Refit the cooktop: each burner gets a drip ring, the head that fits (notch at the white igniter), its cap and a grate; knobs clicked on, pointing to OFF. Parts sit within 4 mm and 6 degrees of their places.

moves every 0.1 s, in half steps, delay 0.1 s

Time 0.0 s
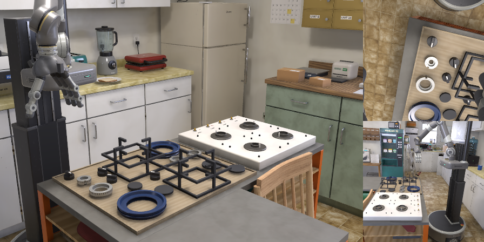C517 R390584578500600500558500582152t500408676i530590678m500590678r470590678e374456656

hold
B500500497
B500500491
B500500481
B500500471
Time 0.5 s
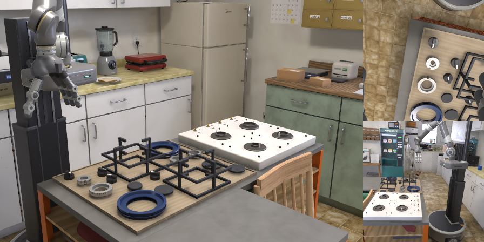C517 R387584577500600500560500580152t500408676i530590678m500590678r470590678e373456655

R498500499 B500500462
B500500454
R498500499 B500500446
B500500439
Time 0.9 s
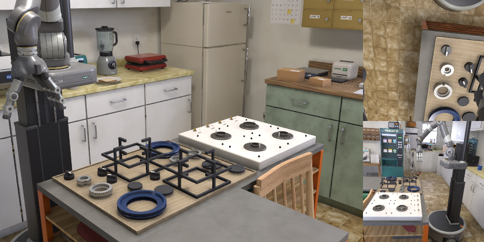C517 R369584572500600500570500571152t500408676i530590678m500590678r470590678e367456651

R497500501 B500500434
B500500429
B500500425
B500500422
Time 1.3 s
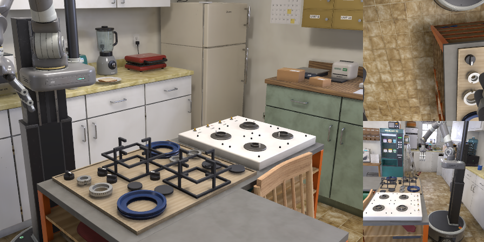C517 R341584570500600500584500554152t500408676i530590678m500590678r470590678e356456648

B500500420
B500500420
B500500421
B500500423
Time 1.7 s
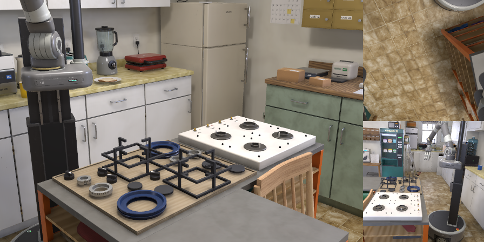C517 R306584576500600500596500530152t500408676i530590678m500590678r470590678e343456647

B500500425
B500500430
B500500435
B500500441
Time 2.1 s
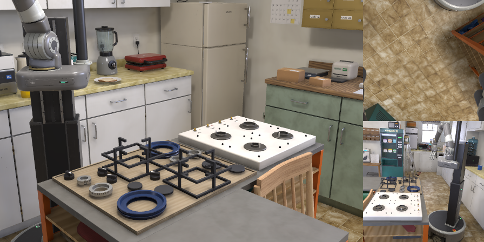C517 R284584586500600500599500511152t500408676i530590678m500590678r470590678e331456649

B500500448
B500500456
B500500465
R501500498 B500500473
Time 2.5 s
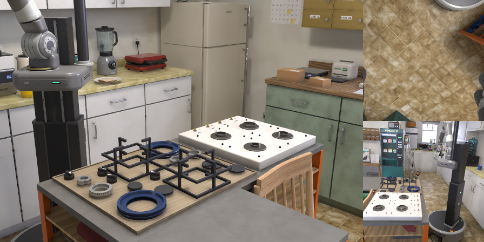C517 R268584596500600500600500497152t500408676i530590678m500590678r470590678e324456652

B500500483
R504500498 B500500492
B496500499
B488500500
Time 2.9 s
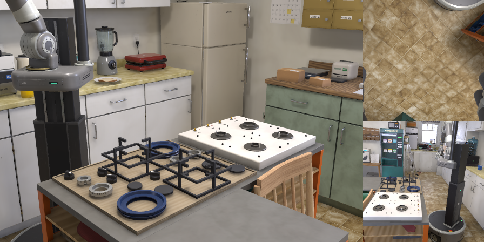C517 R265585598500600500600500494152t500408676i530590678m500590678r470590678e323456653

R500498504 B478500501
B468500500
B459500500
B451500500
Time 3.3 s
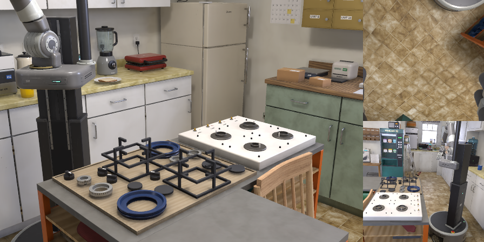C517 R266584612500600500600500494152t500408676i530590678m500590678r470590678e324456666

B445500500
B440500500
B436500500
B433500500
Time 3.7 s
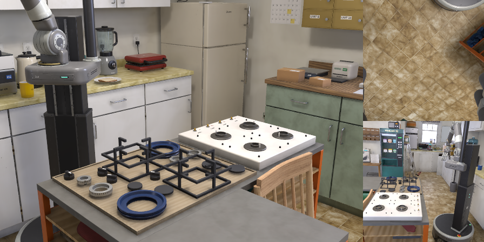C517 R268584642500600500600500494152t500408676i530590678m500590678r470590678e325456692

B432500500
B433500500
B436500500
B440500500
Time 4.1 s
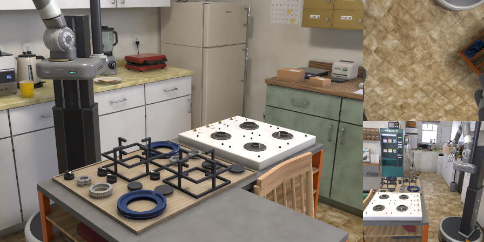C517 R270584667500600500600500494152t500408676i530590678m500590678r470590678e327456721

B445500500
B452500500
B461500499
B469500499
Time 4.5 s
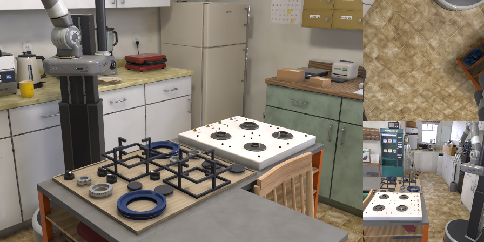C517 R271584689500600500600500494152t500408676i530590678m500590678r470590678e328456743

B479500500
B489500500
hold
hold
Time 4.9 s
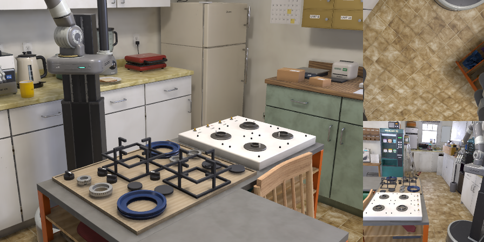C517 R271584695500600500600500494152t500408676i530590678m500590678r470590678e329456749

hold
hold
hold
B500500506
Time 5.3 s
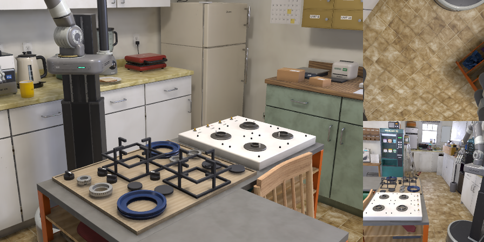C517 R271584695500600500600500494152t500408676i530590678m500590678r470590678e329456749

B500500515
B500500526
R503500499 B500500537
B500500547
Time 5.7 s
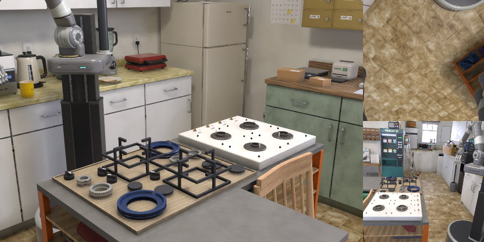C517 R281584688500600500600500503152t500408676i530590678m500590678r470590678e332456747

B500500554
B500500562
R503500499 B500500568
B500500573
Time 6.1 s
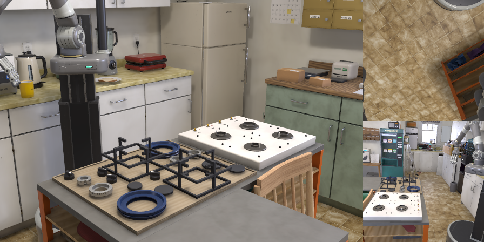C517 R300584677500600500598500520152t500408676i530590678m500590678r470590678e342456744

B500500576
B500500578
B500500579
B500500577
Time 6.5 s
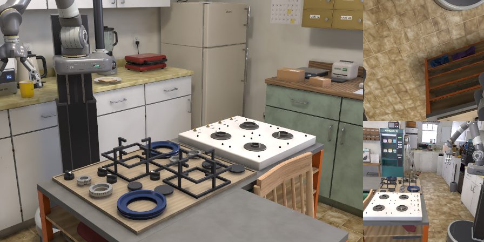C517 R334585668500600500589500545152t500408676i530590678m500590678r470590678e354456744

B500500574
B500500570
B500500565
B500500557
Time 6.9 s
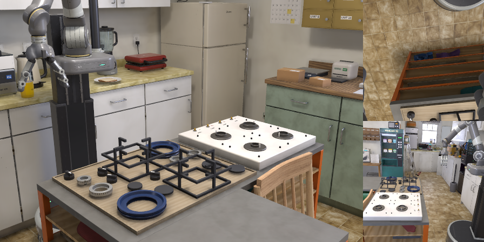C517 R358585667500600500579500561152t500408676i530590678m500590678r470590678e366456745

B500500549
R498498499 B500500540
B500500530
R497500501 B500500520
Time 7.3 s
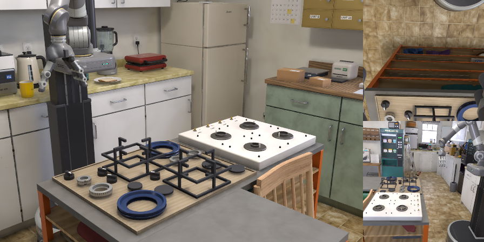C517 R374584669500600500571500570152t500408676i530590678m500590678r470590678e372456748

B500500509
R497500498 B504500502
B513500499
B524500499
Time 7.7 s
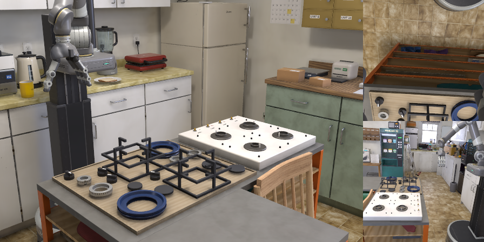C517 R377584668500600500570500571152t500408676i530590678m500590678r470590678e374456746

B534500499
B542500500
B550500500
B557500500
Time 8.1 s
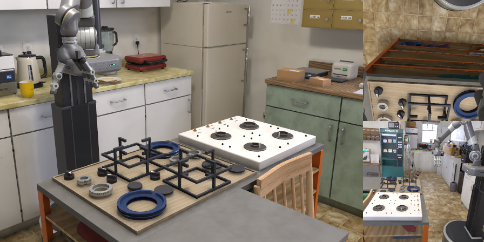C517 R390584655500600500570500571152t500408676i530590678m500590678r470590678e387456734

B562500500
B565500500
B566500500
B566500500
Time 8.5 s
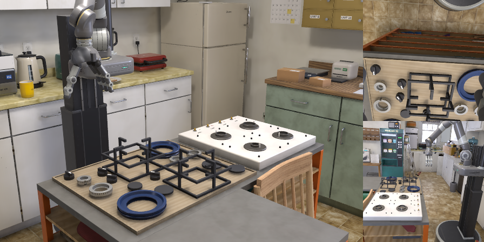C517 R411584635500600500570500572152t500408676i530590678m500590678r470590678e407456714

B564500500
B560500500
B555500500
B548500500
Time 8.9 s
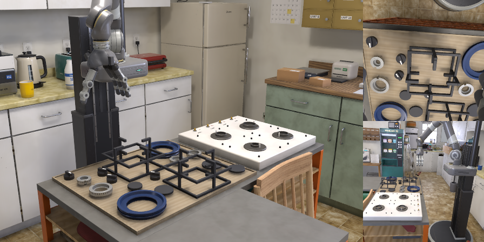C517 R430585616500600500570500572152t500408676i530590678m500590678r470590678e427456695

B539500500
B529500500
B519500500
R498498503 B509500500
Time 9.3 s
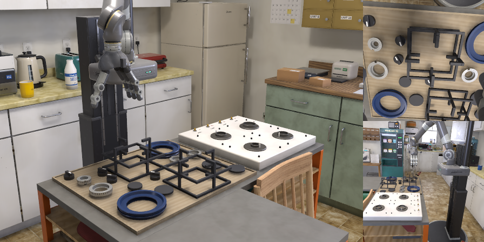C517 R440585606500600500570500571152t500408676i530590678m500590678r470590678e436456686

B502500494
B500500481
R497500501 B500500464
B500500450
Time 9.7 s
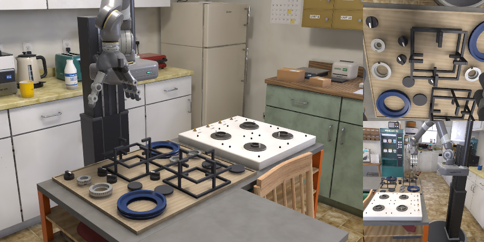C517 R433584605500600500574500567152t500408676i530590678m500590678r470590678e434456684

R497500498 B499500440
B499500434
B500500431
B500500433
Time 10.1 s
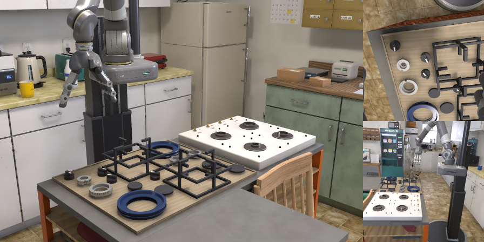C517 R403584605500600500587500549152t500408676i530590678m500590678r470590678e424456682

B500500439
B500500448
B500500461
B500500476
